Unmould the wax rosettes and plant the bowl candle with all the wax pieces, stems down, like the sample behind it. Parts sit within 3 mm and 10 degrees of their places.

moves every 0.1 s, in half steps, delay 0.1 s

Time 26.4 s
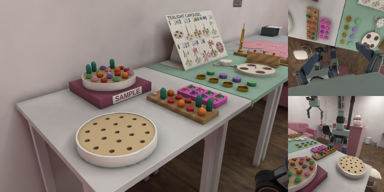C524 R580510464500600500533500595138e623417391

hold
B500500496
B500500485
B501500470
B501500456
B501499445
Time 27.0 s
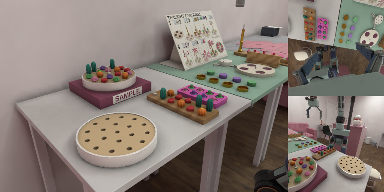C524 R586510468500600500538500592138e624417392

B501499436
B502500431
B502500429
B502500429
B501499434
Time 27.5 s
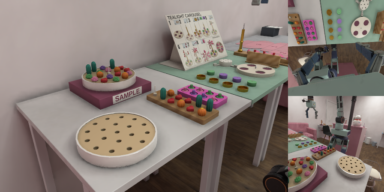C524 R607510479500600500558500581138e627417397

B501499443
B501500454
B501500467
B500500481
hold
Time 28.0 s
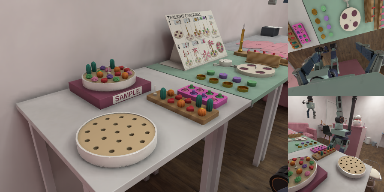C524 R629510484500600500574500568138e631417400

hold
hold
hold
hold
R496518499498498499460
R487538498497494498460
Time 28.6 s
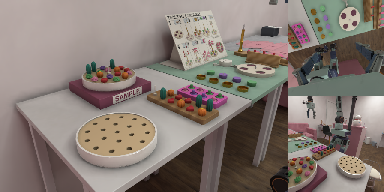C524 R629510484500600500574500568138e632417400

R467558495493482493460
R448568491489472488460
R424574487486462481460
R410574487484454477460
R400574483485448473460
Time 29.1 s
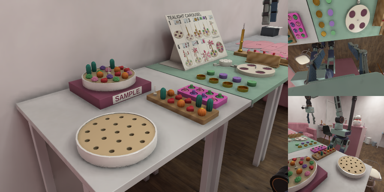C524 R618526483510599493559500581087e624420409

R400568480487448472460
R401564479490448472467
R401562479494448469500
R399560477497448469500
R403558475499450470500
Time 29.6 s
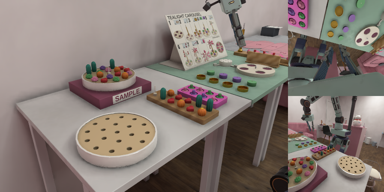C524 R591544477542591495512500599025e600431420

R406558475503448471500
R403558475506448470500
R403560473510448471500
R407560473512448472500
R418554475514452476500
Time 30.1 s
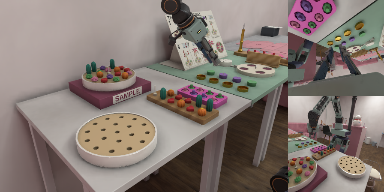C524 R564560470563574524464500593025e573450415

R430550479513460480500
R446544483512468486500
R462538489508476491500
R479524495505486496500
R491516499
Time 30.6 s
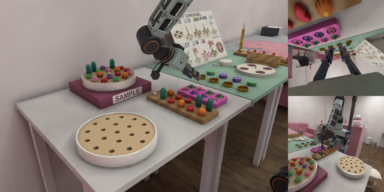C524 R547572465562559552435500576025e557468403

R497508501
hold
hold
hold
hold
R500508500498500499495
